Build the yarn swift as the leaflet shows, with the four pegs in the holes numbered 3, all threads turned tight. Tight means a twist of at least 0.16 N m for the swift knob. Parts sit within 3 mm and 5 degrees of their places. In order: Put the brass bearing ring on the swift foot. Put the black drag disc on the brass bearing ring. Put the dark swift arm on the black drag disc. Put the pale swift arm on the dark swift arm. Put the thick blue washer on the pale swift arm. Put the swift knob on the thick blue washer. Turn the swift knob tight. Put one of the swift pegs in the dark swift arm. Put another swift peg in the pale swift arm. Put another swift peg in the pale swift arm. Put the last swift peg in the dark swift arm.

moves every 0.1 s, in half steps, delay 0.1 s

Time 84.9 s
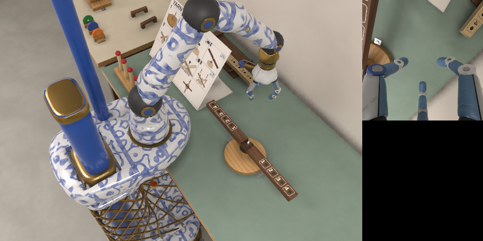C554 R573739464503600501585497553069t500458647i536521646m464521646e512630432

R506510603500500502500
R498510605
R490510603
R481510600
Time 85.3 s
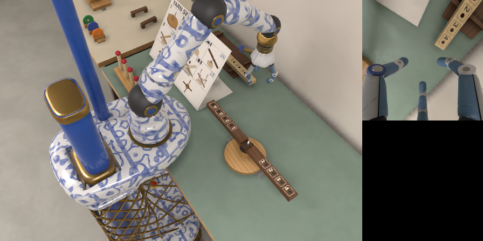C554 R572741484502600501585498553069t500458647i536521646m464521646e516635441

R473510600e504526544
R464508598500500500500
R460508597500500502500
R455510596
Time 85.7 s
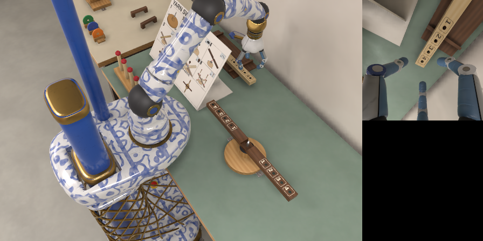C554 R565743506502600500585499553069t500458647i536521646m464521646e516641452

R455510594
R453508592500500500500
R453510594
R455512594
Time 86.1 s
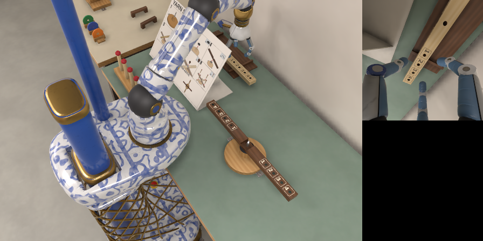C554 R553745530501600500585500552069t500458647i536521646m464521646e513650467

R458514589500500502500
R460516580
R472520557
R485520534
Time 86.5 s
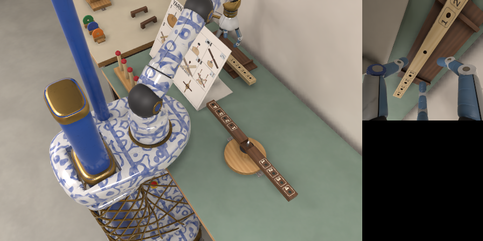C554 R545748546500600499585501552069t500458647i537521646m464521646e510659476

R493512516
hold
hold
hold
